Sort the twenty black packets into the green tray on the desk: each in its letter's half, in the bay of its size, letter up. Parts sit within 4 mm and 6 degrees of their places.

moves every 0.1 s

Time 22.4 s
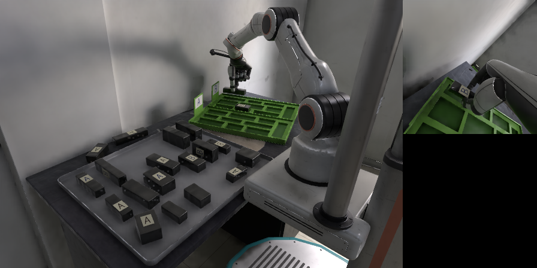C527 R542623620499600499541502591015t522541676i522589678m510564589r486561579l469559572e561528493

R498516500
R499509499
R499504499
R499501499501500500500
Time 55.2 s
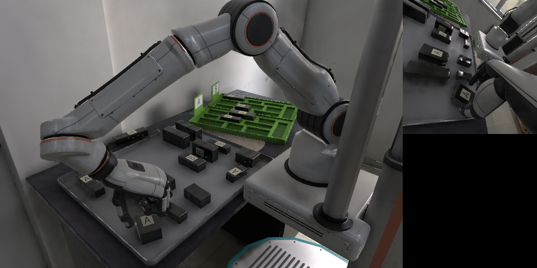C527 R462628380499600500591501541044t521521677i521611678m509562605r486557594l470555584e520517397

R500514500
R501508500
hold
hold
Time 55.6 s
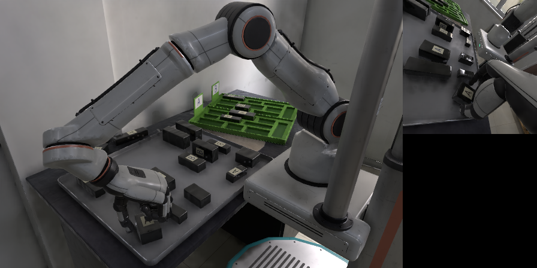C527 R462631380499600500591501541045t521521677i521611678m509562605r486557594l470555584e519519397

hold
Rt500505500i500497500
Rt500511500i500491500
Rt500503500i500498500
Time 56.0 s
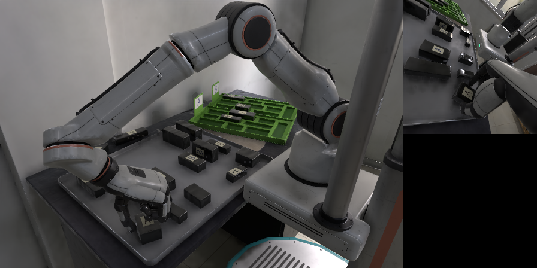C527 R462631380499600500591501541035t521528677i521606678m509562605r486557594l470555584e519519397

Rt501511499i501490499m500499498r500500498l501500499
Rt502524495i503477495m500499495r500500496l501501497
Rt503537490i505464490r500500496l501501496
Rt503537489i505463489m500500495r500500496l501501496
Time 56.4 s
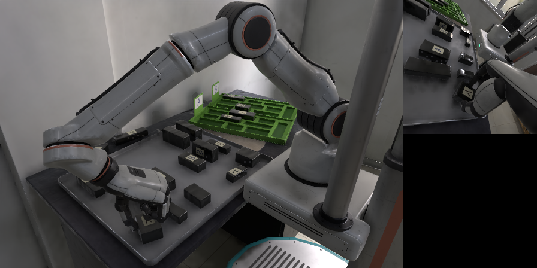C527 R462631380499600500591501541029t521532676i522603678m509561600r486557590l470556581e519519397

R500495501t503537489i504463489m500500495r499500496l501501497
R500491501r499500496l500501497
R502483503m500500496r500501496l500500497
R505477508500499501500m500500496r500501496l500501497
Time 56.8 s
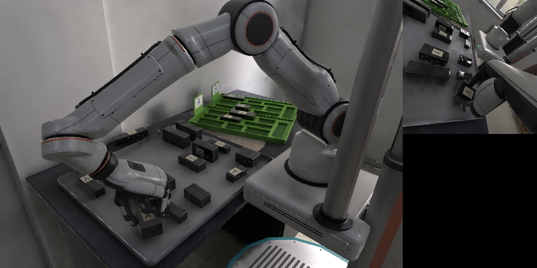C527 R462626381499600500591501541029t521533676i520603678m509562595r486558585l470557577e520517398

R509470518500498502500t503534490i505466490m500500496r500501496l500501497
R515468529501497502500t503532491i505468491m500501496r500501496l500501497
R520469541501496503500t502530492i505469492l500501497
R525472550501495503500t502529492i505470492m500502498r499502498
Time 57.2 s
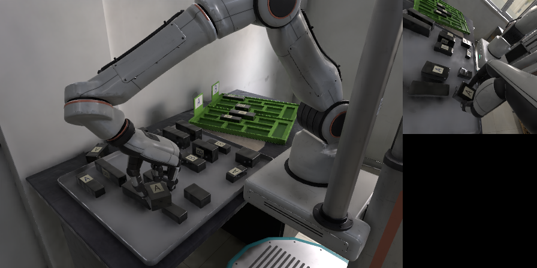C527 R468613395494600499588506546029t521533676i521603678m509563590r486559581l469559573e531505405

R528474556501494503500i505470493m500502498r499502498
R529476558502494502500
R529479558502494502500i504469492r500502499
R529482558503493501500
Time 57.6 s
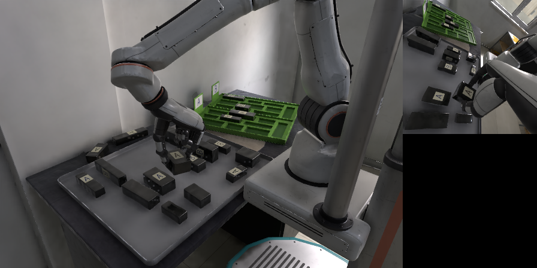C527 R480604420489599498583510555030t521533676i521603678m509564589r486561580l469559572e551494416

R529485560503493501500
R529488561503493500500
R530491561504492500500i504471493
R530494561504492499500t502528493
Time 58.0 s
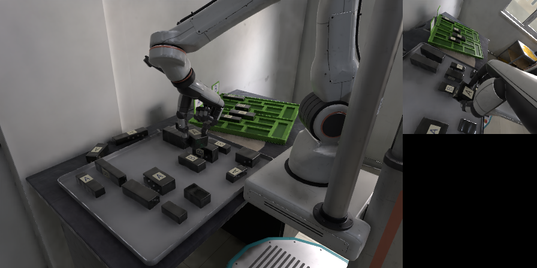C527 R492599446487599499575510565030t521533676i521603678m509564589r486561580l469559572e570489422

R529497560504492498500
R528500560504492498500
R529503561503492498500
R529506561503492498500t502527493i504472493
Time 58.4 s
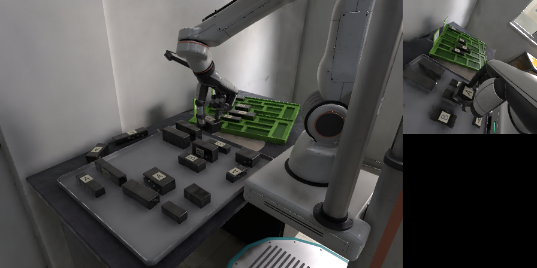C527 R504600472489599499567508574030t521532676i521603678m509564589r486561580l469559572e582488422

R529509561504492498500
R529512560504492497500
R529515560503492496500
R527518558503492497500t502528493i504471493
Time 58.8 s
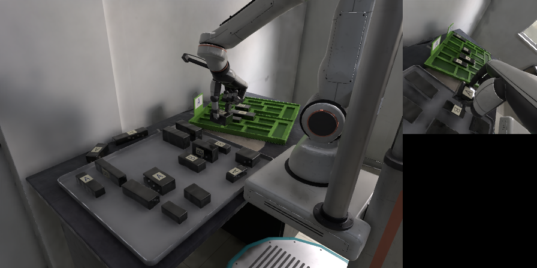C527 R516606498493600499557505582030t521532676i521603678m509564589r486561580l469559572e583488421

R527521557503492497500
R527523556503492496500
R525525553503492496500
R523527548502493497500
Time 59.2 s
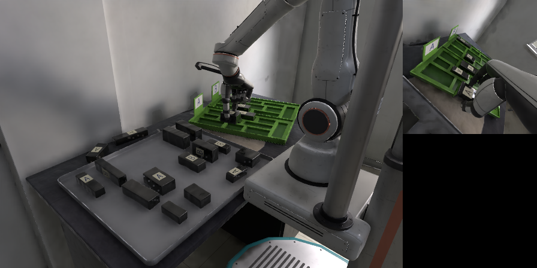C527 R527617521497600498546503589030t521533676i521603678m509564589r486561580l469559572e575489428

R518525537502495498500
R513522527503496498500
R507516514
R502510505
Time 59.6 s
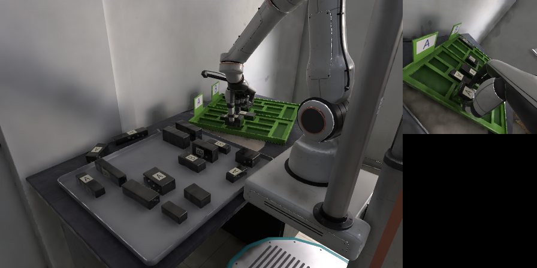C527 R532625531499600499542501591030t521533676i521603678m509564589r486561580l469559572e569491438

R501505501
R500501500
hold
hold
